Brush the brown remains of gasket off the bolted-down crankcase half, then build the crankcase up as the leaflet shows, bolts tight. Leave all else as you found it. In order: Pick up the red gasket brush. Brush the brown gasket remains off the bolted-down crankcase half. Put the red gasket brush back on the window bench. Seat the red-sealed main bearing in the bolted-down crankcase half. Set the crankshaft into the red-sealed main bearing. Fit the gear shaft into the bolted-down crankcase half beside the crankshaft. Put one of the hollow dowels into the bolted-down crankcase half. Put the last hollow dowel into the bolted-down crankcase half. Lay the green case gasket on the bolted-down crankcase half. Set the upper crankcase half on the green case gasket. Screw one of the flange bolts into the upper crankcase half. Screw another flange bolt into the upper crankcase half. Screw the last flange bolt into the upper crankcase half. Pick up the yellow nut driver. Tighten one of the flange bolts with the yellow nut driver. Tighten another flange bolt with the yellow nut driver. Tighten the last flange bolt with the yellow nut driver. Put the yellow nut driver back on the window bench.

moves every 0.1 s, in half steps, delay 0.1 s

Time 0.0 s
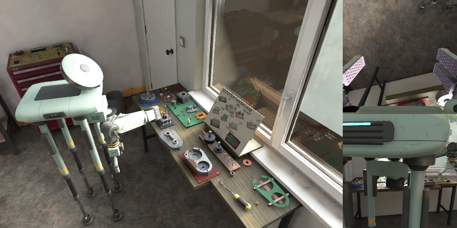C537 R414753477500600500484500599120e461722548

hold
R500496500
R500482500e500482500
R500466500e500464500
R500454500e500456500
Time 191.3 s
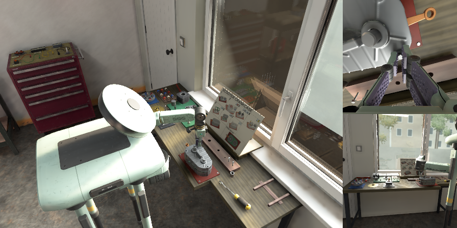C537 R534778536500600500487500599006e445730535

R500502500499502501515
R501500499500494500500
R500498500500452500500
R501500504500408500500
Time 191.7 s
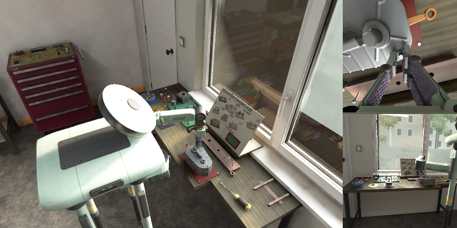C537 R534778536500600500486500599012e445730535

R500500508501386501500
R498500507501382501500
R497498506500384500500
R497498506500384500500
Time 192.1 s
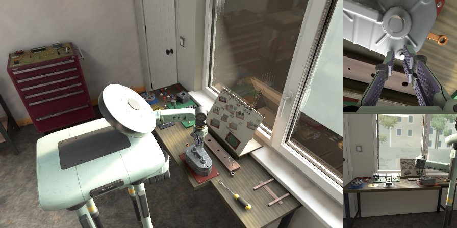C537 R535778536500600500421500561020e445726534

R496498504501382501500
R494498503501384501500
R496498501501382501500
R496498501499384501500
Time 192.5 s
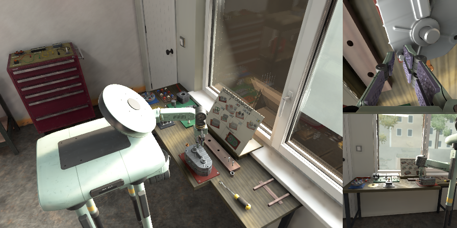C537 R535778537501600500402501478020e444721533

R494498500499384501500
R496498498500384500500
R496498498500384500500
R497498497499384501500
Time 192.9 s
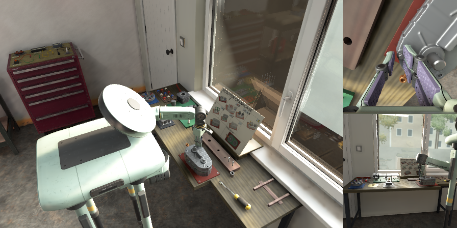C537 R534778538501600500454500411020e444715532

R497498497499386501500
R499498496500384500500e502480493
R499498496500382500500e500502500
R499498496500384500500
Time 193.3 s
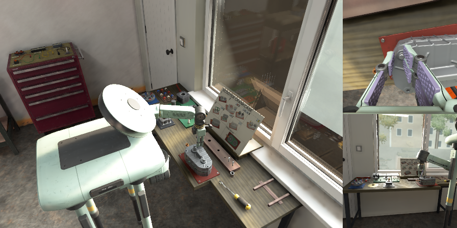C537 R534778538500600501539501408020e444709530

R502500496499384499500e501502501
R502500496499386499500e500508503
R503500497499384499500e501496499
R503498497500384500500e501504501
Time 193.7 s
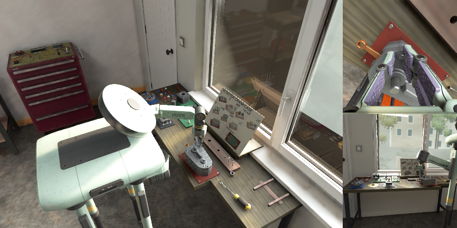C537 R533778537500600500596500471020e443709530

R503498497500384500500
R504500499500394500500e503496500
R503500500500432500500
hold
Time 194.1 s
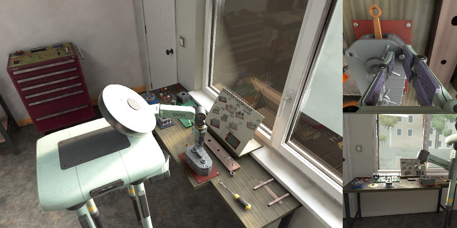C537 R533778536499600500585501553020e444708529

R501500501501496499500
hold
hold
R503500503499548499487
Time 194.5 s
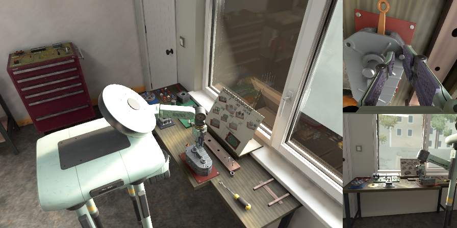C537 R533778536499600500579500562020e444708529

R504500504499596499500e498540513
R504500504500614497500
R501500504501614499500
R500502503501612499500
